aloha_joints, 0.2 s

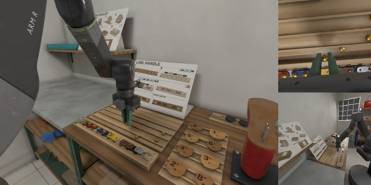R joints 1 43 94 0 42 26, 525 -73 65, 0 0 -100, -45 -89 0, 14. Torso joints 460. Base. Camera 42 -203 381, 93 15 -35, 15 -99 -1
[0.017, 0.754, 1.647, -0.001, 0.738, 0.455, 0.13, 0.460, 0.000, 0.000, 0.000]

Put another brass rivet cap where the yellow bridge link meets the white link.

[-0.026, 0.703, 1.776, -0.001, 0.660, 0.498, 0.07, 0.460, 0.000, 0.000, 0.000]
